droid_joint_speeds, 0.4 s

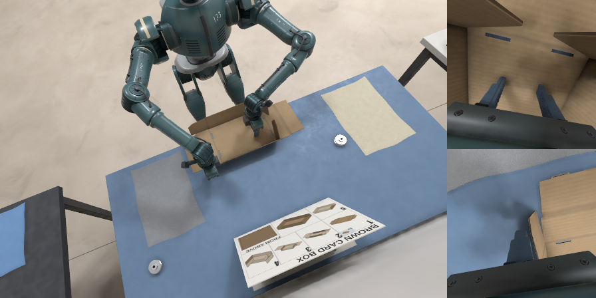R joints 99 24 -125 65 -68 67 125, 582 -207 835, 1 0 -100, -100 3 -1, 0. L joints 82 22 -101 93 82 -76 -21, 450 56 795, 0 -1 -100, 100 -4 0, 60. Torso joints 343. Base. Camera 945 -194 1776, -43 7 -90, 40 91 -11

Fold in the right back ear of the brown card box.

[0.12, 0.27, 0.00, 0.70, -0.26, -0.09, 0.46, 1.00, 0.00, 0.00, 0.00, -0.01, 0.00, 0.00, 0.00, 0.46, 0.002, 0.000, 0.000, 0.000]
